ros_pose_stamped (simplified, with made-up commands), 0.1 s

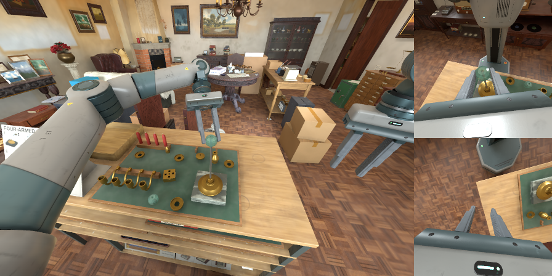R 417 -378 1148, 0 0 -100, 49 87 0, 46. L 525 4 1148, -69 -20 -70, -28 96 0, 42. Base. Camera 142 1 1444, 80 3 -60, 4 -100 0
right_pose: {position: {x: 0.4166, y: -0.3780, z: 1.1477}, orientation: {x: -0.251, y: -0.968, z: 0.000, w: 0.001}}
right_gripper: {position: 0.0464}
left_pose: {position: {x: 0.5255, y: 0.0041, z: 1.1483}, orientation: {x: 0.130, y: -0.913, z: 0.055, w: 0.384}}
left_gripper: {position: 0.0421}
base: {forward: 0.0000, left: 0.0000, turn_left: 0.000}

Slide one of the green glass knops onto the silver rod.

right_pose: {position: {x: 0.4169, y: -0.3779, z: 1.1476}, orientation: {x: -0.251, y: -0.968, z: 0.001, w: 0.001}}
left_pose: {position: {x: 0.5259, y: 0.0045, z: 1.1119}, orientation: {x: 0.129, y: -0.913, z: 0.055, w: 0.384}}
left_gripper: {position: 0.0362}
base: {forward: 0.0000, left: 0.0002, turn_left: 0.000}
